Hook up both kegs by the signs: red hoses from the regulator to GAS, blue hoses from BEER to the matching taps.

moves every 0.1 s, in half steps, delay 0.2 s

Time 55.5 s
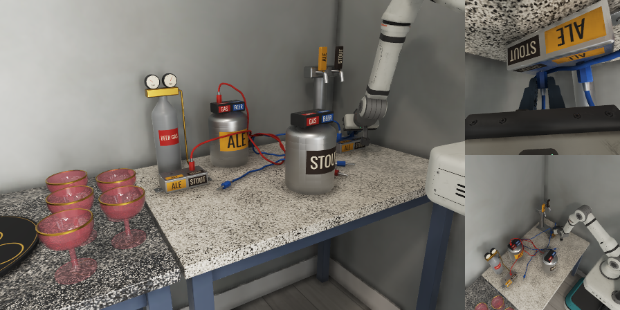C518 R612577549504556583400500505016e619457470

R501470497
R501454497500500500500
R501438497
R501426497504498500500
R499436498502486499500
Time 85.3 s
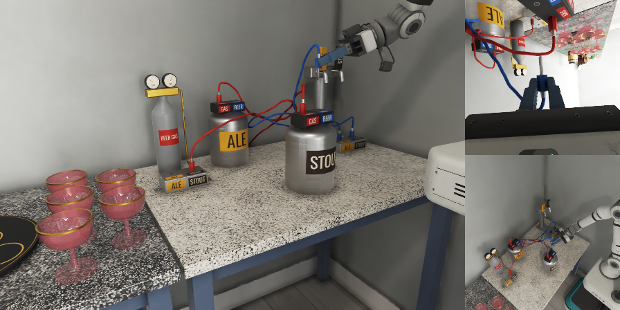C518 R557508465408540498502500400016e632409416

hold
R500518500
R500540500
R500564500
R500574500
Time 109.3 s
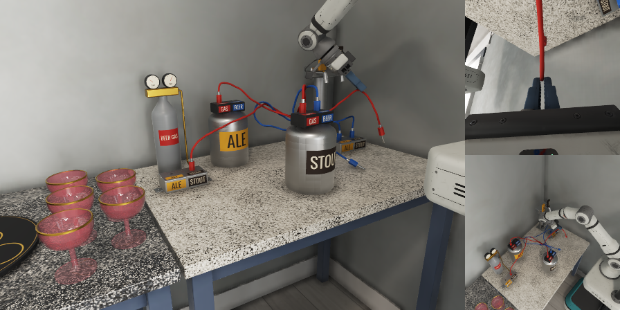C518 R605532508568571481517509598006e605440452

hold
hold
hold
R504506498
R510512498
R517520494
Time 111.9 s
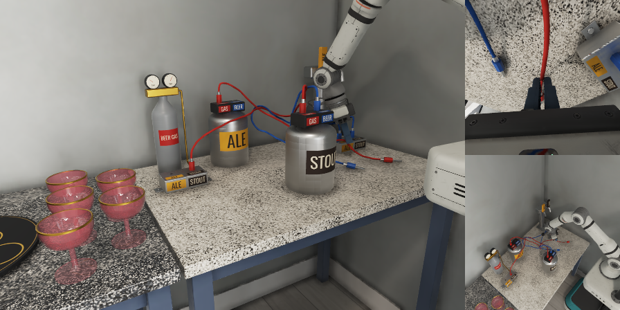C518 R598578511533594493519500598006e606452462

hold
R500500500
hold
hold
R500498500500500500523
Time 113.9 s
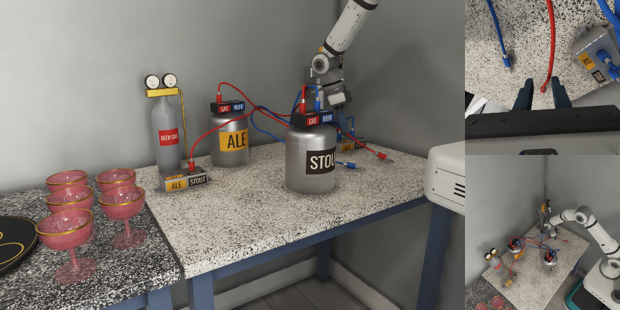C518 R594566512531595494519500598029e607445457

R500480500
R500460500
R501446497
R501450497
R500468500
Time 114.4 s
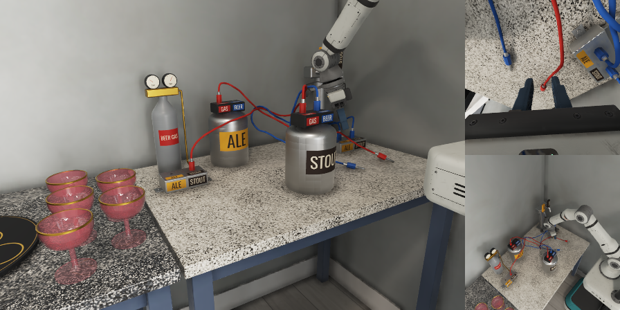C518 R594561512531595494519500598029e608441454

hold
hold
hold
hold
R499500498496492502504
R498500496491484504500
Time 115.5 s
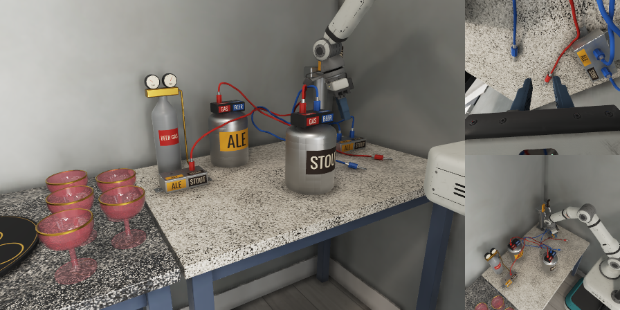C518 R593556511528595491502509600033e610439453

R498502490482464508500
R497502488482464508500
R497500488481466511500
R498500490481466511500
R498500490483466510500
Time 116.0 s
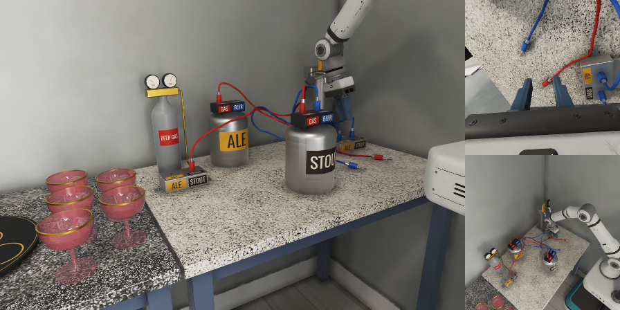C518 R592556508525596484471523593033e610440454

R498500490483464510500
R500500489483464510500
R500500489483466510500
R500502489482466508500
R498502490482466508500
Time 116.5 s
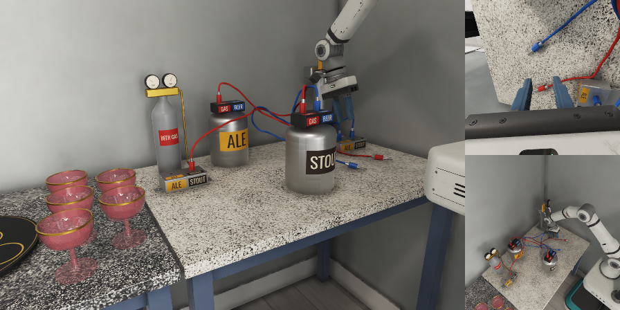C518 R592556506522595477445532577033e611441455

R500502489481464511500
R500502489481464511500
R501500488483464510500
R500502489483466510500
R500502489483466510500
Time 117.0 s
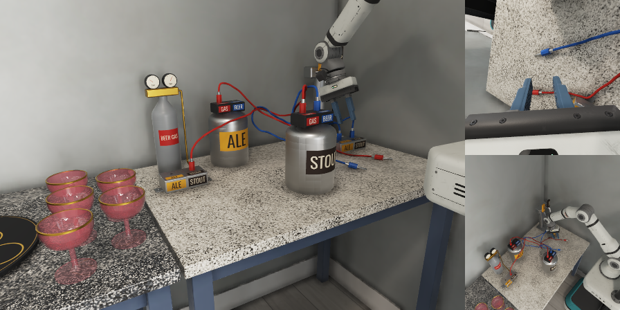C518 R592557503523592468420537548033e610444457

R500504489481466511500
R500504489481466511500
R500504489483466510500
R502504490483464510500
R500506491483464510500
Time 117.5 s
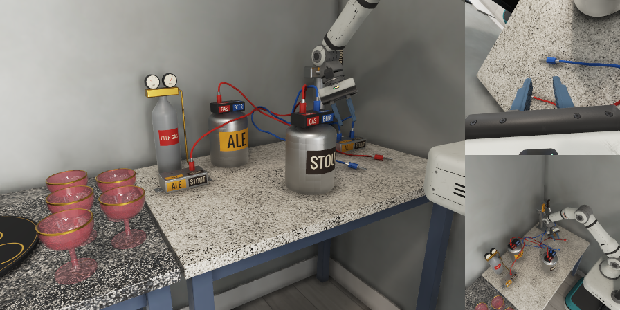C518 R592558500525588461407534516033e608446459

R500508491481466511500
R500508489483466510500
R501510488483466510500
R502514490483464510500
R501516493481464511500
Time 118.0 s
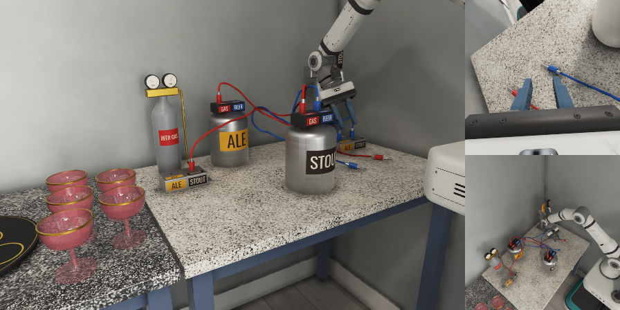C518 R592560498531584456405525482033e606450460

R501518493481464511500
R502522490483466510500
R502528490483466510500
R501532493483466510500
R501538493483464510500
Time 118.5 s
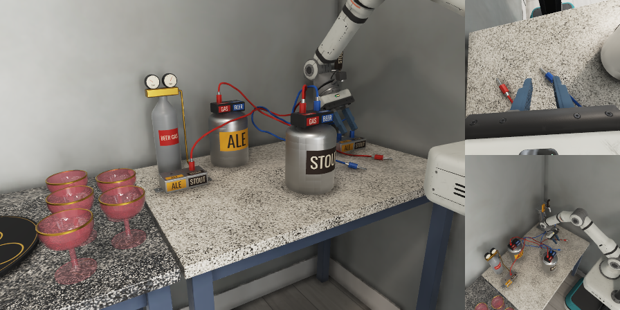C518 R592564496537580453414511451033e603455462

R501540493483464510500
R503540492483464510500
R504540494484466509500
R504536494485468511500
R502532495486472508500
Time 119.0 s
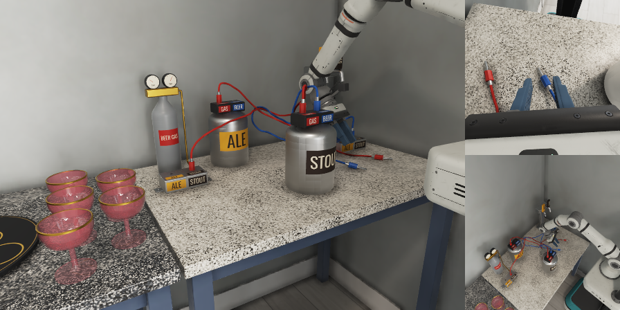C518 R593574494545576454433495426033e599463465

R503522497490476507500
R501516497492482506500
R501508497495490504500
hold
hold
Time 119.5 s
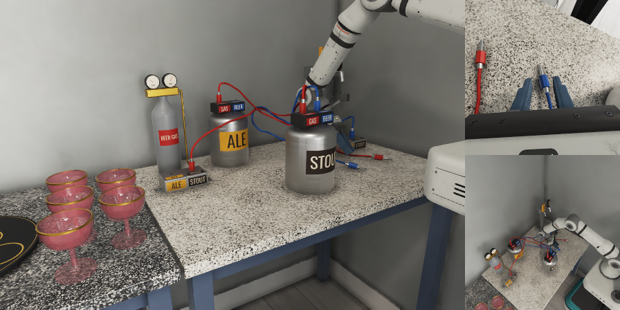C518 R593580493549575456451483415033e597467465

hold
R499510498502494505500
R499522494505486511500
R499530492508482514500
R499530492508482514500
R499530494505488511500
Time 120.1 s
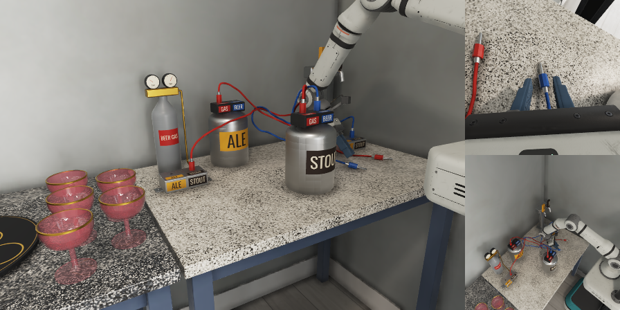C518 R593584492548578461457482411033e596465464

R502526495
R503520497
R503512497
R501506497
R501504497500500500468
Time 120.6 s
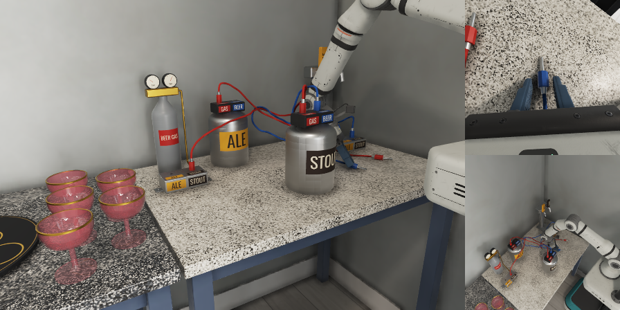C518 R593590491546582466465482408032e595466464

hold
hold
hold
hold
hold
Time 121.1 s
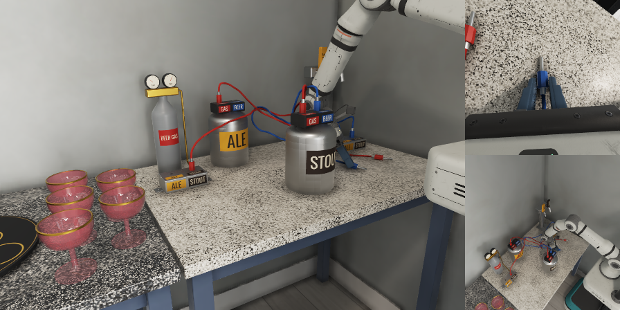C518 R593590491546582467465483408017e595466464

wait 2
R500478500
R498452501503502501500
R489426509510506507500
R478414519518510511500
R463408534525514517500
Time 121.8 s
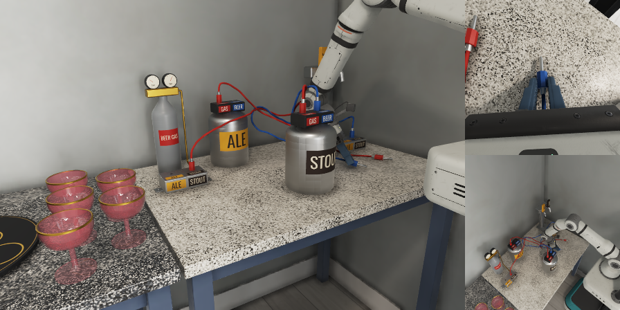C518 R593584491545583467464484408016e597459461

R455410540529516520500
R447414544530518522500
R445418544530518522500
R443420543531518521500
R441420540532518523500
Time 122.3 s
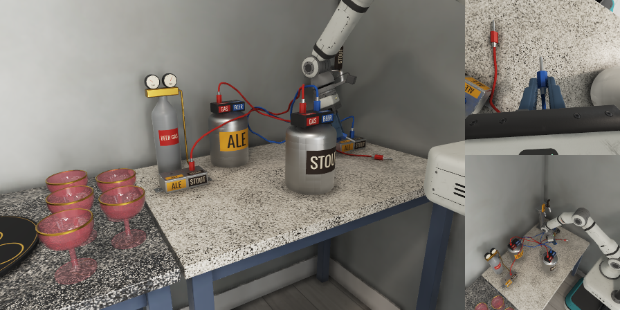C518 R583562500528594483454498411016e603442452

R441420535530518524500
R440418533530516524500
R440420532530516522500
R436420529530518524500
R435422525530518524500
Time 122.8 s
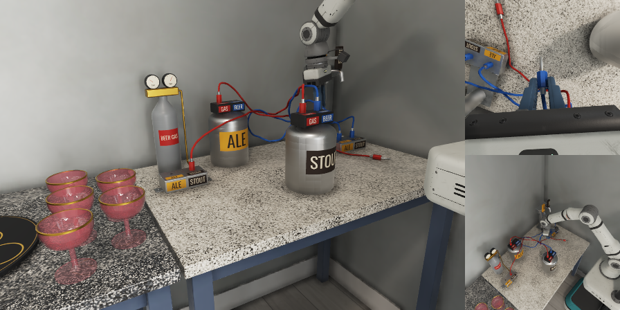C518 R568542510509599506440510421016e607430441

R432424524530516524500
R426432520529516524500
R418438517529516526500
R406450510528516527500
R394464504528516527500
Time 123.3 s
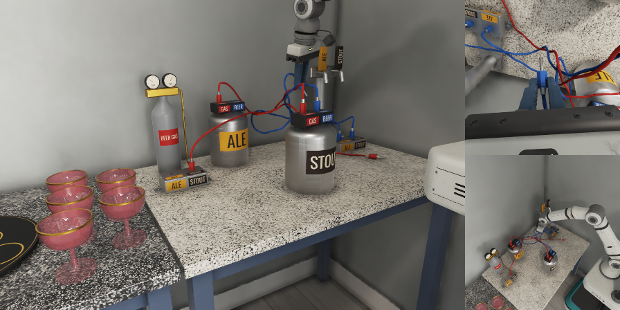C518 R553525515493596529428515432016e607425434

R385484497526514528500
R383498494524514529500
R388508491521512528500
R398514493518510525500
R416520494514508522500
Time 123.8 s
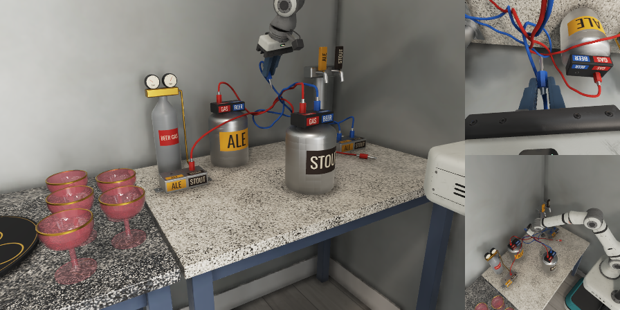C518 R523518516477582553416510447016e597428429

R435522497511506519500
R455520498507504516500
R470516502505502511500
R486510502
hold
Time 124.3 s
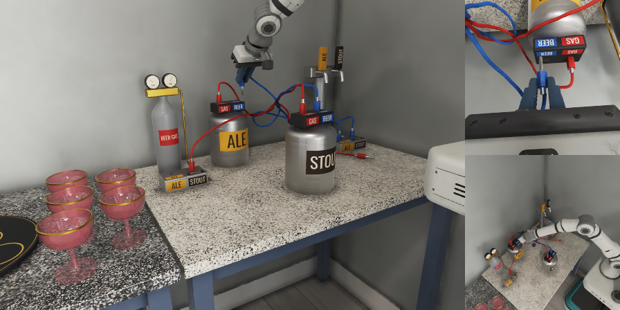C518 R506523514468572562412501452016e589433429

R500498500501500502500
hold
hold
hold
R491500515
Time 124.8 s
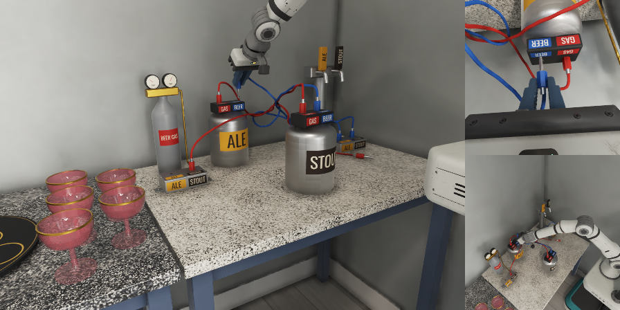C518 R505524515466570563412499453016e588434429

R482502532
R476502544
R479502540
R487498524
hold
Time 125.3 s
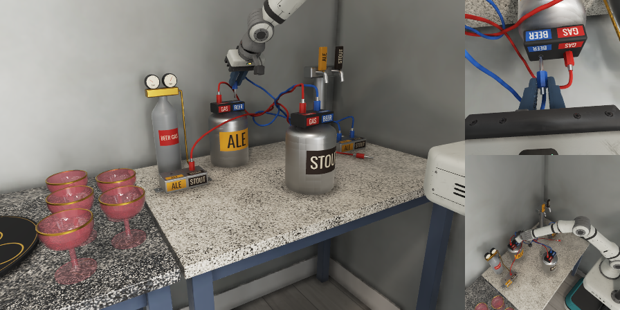C518 R501524522466570562412499453016e585440433

hold
hold
hold
R499504503501500497500
R499510503
R499516503
